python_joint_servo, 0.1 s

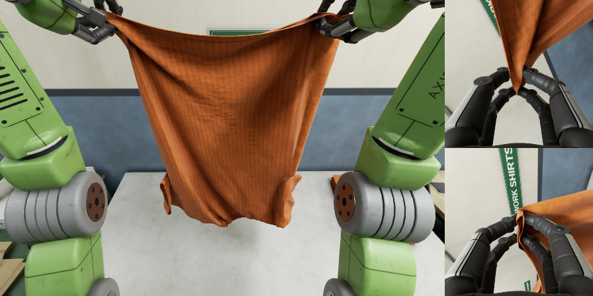R joints 9 47 80 57 136 151 -53, 560 -200 811, 93 14 -33, -35 9 -93, 0, tips 19 -2 147, 18 12 147, -18 7 148, -18 -7 148. L joints 10 48 81 57 134 153 90, 557 209 810, 93 -12 -34, -25 49 -84, 0, tips 21 4 146, 18 -5 147, -18 -7 148, -18 3 146. Torso joints 786. Base. Head 0 37. Camera 121 0 847, 79 0 -61, 0 -100 0
right.servo_j([0.157, 0.827, 1.400, 0.998, 2.369, 2.636, -0.926])
right.gripper.move(0.000)
right.move_thumb(0.019, -0.002, 0.147)
right.move_index(0.018, 0.012, 0.147)
right.move_middle(-0.018, 0.007, 0.148)
right.move_ring(-0.018, -0.007, 0.148)
left.servo_j([0.174, 0.830, 1.407, 0.992, 2.330, 2.675, 1.574])
left.gripper.move(0.000)
left.move_thumb(0.021, 0.004, 0.146)
left.move_index(0.018, -0.005, 0.147)
left.move_middle(-0.018, -0.007, 0.148)
left.move_ring(-0.018, 0.003, 0.146)
torso.move(0.786)
base.move(0.000, 0.000, 0.000)
head.move(-0.001, 0.650)

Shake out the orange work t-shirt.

right.move_thumb(0.019, 0.031, 0.123)
right.move_index(0.018, -0.035, 0.112)
right.move_middle(-0.018, -0.038, 0.110)
right.move_ring(-0.018, 0.038, 0.110)
left.servo_j([0.175, 0.830, 1.408, 0.992, 2.330, 2.676, 1.576])
left.move_thumb(0.019, -0.028, 0.124)
left.move_index(0.018, 0.040, 0.111)
left.move_middle(-0.018, 0.040, 0.110)
left.move_ring(-0.018, -0.040, 0.111)
